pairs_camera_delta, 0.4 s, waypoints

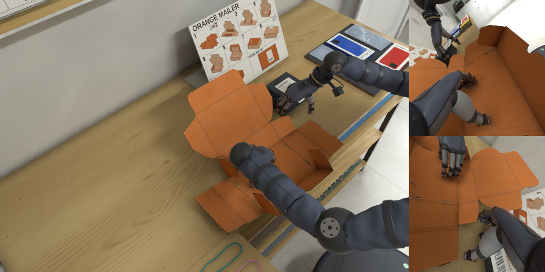R 322 -81 1320, 8 64 77, -99 13 -1, 85, tips 15 -3 124, 20 97 125, 4 96 126, -13 97 121, -27 94 107. L 180 119 1194, 1 63 77, -61 62 -50, 85, tips 16 4 124, 21 -96 125, 4 -97 125, -12 -97 122, -28 -97 106. Base. Camera 1855, 0 -65 -76

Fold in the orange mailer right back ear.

R: position x=+7 y=+20 z=-48 rotation rx=-0.1 ry=+1.7 rz=+10.8 grip=-1 thumb thumb_x=+0 thumb_y=+0 thumb_z=+0 index index_x=+1 index_y=-2 index_z=+0 middle middle_x=+0 middle_y=+0 middle_z=-1 ring ring_x=+0 ring_y=+0 ring_z=+0 little little_x=-1 little_y=+3 little_z=-1 | L: position x=+0 y=+8 z=+7 rotation rx=+0.3 ry=+0.6 rz=-0.1 grip=-15 thumb thumb_x=-5 thumb_y=-10 thumb_z=+0 index index_x=+0 index_y=+0 index_z=+0 middle middle_x=+0 middle_y=+3 middle_z=+1 ring ring_x=+0 ring_y=+0 ring_z=+0 little little_x=+0 little_y=+0 little_z=+0 | base forward=+0 left=+0 turn_left=+0.0
